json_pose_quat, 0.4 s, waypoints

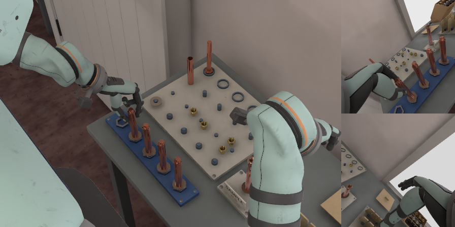R 449 -130 269, 0 0 -100, 100 0 0, 81, tips 13 -10 103, 18 89 104, 3 90 105. L 346 258 85, -2 -26 -97, -98 17 -3, 5, tips 13 -27 105, 13 -52 105, 6 -37 57. Base. Camera 2 -404 998, 35 52 -78, 80 -61 -4
{"right": {"position": [0.449, -0.130, 0.269], "rotation": [0.000, -0.707, -0.707, 0.002], "gripper": 0.081, "thumb": [0.013, -0.010, 0.103], "index": [0.018, 0.089, 0.104], "middle": [0.003, 0.090, 0.105]}, "left": {"position": [0.346, 0.258, 0.085], "rotation": [0.090, 0.636, -0.761, 0.093], "gripper": 0.005, "thumb": [0.013, -0.027, 0.105], "index": [0.013, -0.052, 0.105], "middle": [0.006, -0.037, 0.057]}, "base": [0.000, 0.000, 0.000]}

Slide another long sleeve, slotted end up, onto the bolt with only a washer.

{"right": {"rotation": [0.000, -0.707, -0.707, 0.001]}, "left": {"position": [0.347, 0.259, 0.094], "gripper": 0.011, "thumb": [0.013, -0.023, 0.105], "index": [0.013, -0.055, 0.105], "middle": [0.006, -0.037, 0.056]}}
